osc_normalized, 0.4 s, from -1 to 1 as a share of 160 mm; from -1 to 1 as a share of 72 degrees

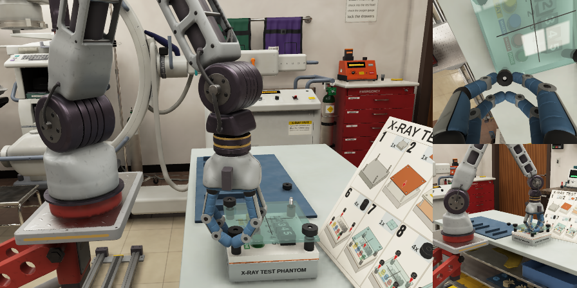R 595 -241 99, 0 0 -100, 96 -28 0, 21, tips 18 -18 147, 18 19 147, -18 6 143, -18 -6 143. Base. Camera 540 -774 405, 5 96 -26, 100 -6 -3

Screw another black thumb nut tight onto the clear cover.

[-0.062, 0.072, -0.002, 0.000, 0.001, -0.714, 0.91, 0.000, 0.000, 0.000, 0.000, 0.000, 0.000, 0.000, 0.000, 0.000, 0.000, 0.000, 0.000, 0.000, 0.000, 0.000]
